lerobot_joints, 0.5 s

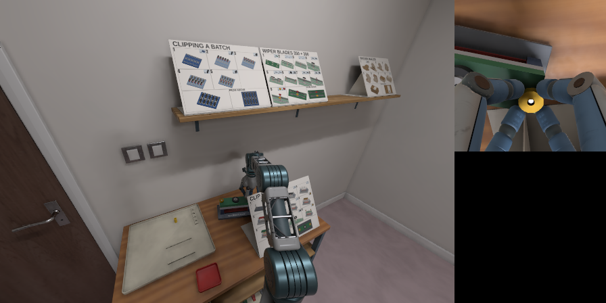R joints 56 -33 44 69 0 67 120, 601 -327 921, 0 0 -100, -79 -61 0, 28, tips 0 -23 158, 23 0 158, 0 24 158, -23 0 158. Torso joints 586. Base. Camera 22 122 1589, 80 -40 -45, -45 -89 0
{"j1.pos": 55.8, "j2.pos": -32.7, "j3.pos": 44.2, "j4.pos": 68.6, "j5.pos": -0.2, "j6.pos": 67.3, "j7.pos": 119.6, "grip.pos": 17, "thumb_x.pos": 0.0, "thumb_y.pos": -22.9, "thumb_z.pos": 157.7, "index_x.pos": 23.4, "index_y.pos": 0.0, "index_z.pos": 157.8, "middle_x.pos": 0.0, "middle_y.pos": 23.6, "middle_z.pos": 157.8, "ring_x.pos": -22.6, "ring_y.pos": 0.0, "ring_z.pos": 157.7, "t1.pos": 586.2, "forward.pos": 0.0, "left.pos": 0.0, "turn_left.pos": 0.0}

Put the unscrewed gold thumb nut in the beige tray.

{"j1.pos": 55.8, "j2.pos": -32.8, "j3.pos": 44.3, "j4.pos": 68.6, "j5.pos": -0.1, "j6.pos": 67.2, "j7.pos": 119.2, "grip.pos": 5, "thumb_x.pos": 0.0, "thumb_y.pos": -15.7, "thumb_z.pos": 154.2, "index_x.pos": 9.7, "index_y.pos": 0.0, "index_z.pos": 151.3, "middle_x.pos": 0.0, "middle_y.pos": 9.9, "middle_z.pos": 151.2, "ring_x.pos": -8.9, "ring_y.pos": 0.0, "ring_z.pos": 151.1, "t1.pos": 586.2, "forward.pos": 0.0, "left.pos": 0.0, "turn_left.pos": 0.0}
